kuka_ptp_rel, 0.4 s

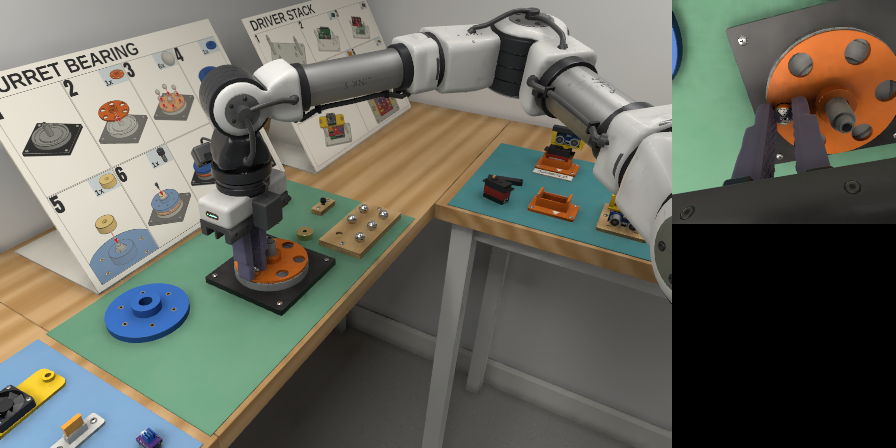R joints 49 98 -91 108 -83 86 -124, 719 40 37, 0 -1 -100, 5 -100 1, 14. Torso joints 601. Base. Camera 311 434 453, 48 -69 -53, -82 -57 0

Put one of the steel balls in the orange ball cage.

PTP_REL {A1 0.00, A2 0.13, A3 0.20, A4 -0.04, A5 0.20, A6 0.11, A7 -0.01}
GRIP(24.3)
